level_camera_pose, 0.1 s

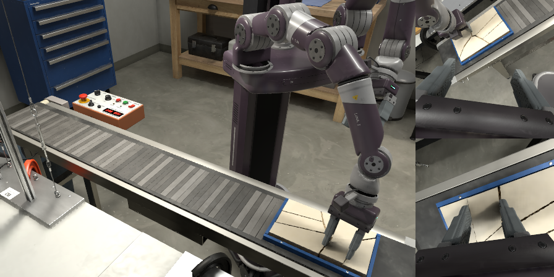R 317 660 535, -24 93 -27, -75 0 66, 48. L 421 473 790, -42 72 -55, -35 43 83, 94. Base. Camera 703, 0 55 83, 100 -1 0
R579665384476593473425500566048 L605618448458572445465543583094 B500500500

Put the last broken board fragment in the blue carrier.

R579665384476593473425499566063
